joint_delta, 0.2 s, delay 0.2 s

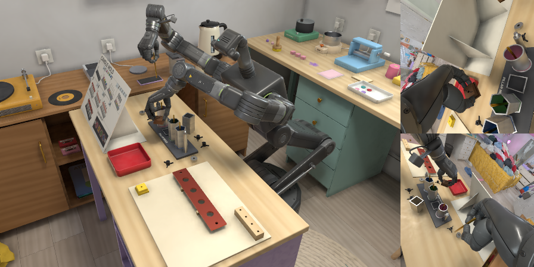R joints 146 54 -74 93 -66 94 -162, 494 -233 267, -8 11 -99, 82 58 0, 0, tips 17 36 106, 20 52 108, 6 44 67, -10 42 59, -21 41 54. L joints 142 27 -93 97 89 -72 32, 586 20 146, 13 18 -97, -79 61 0, 28, tips 15 -26 124, 24 -68 125, 6 -69 125, -10 -42 56, -22 -42 51. Torso joints 69. Base. Camera 1010 1127 878, -40 -72 -57, -87 48 0

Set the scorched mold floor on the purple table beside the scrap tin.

R504500502498501503500501t500503499i500497498m500500500r500499500l501500501 L377586505504523630213485t501481495i499510498m500509497r500500500l501501501 T499 B500500500
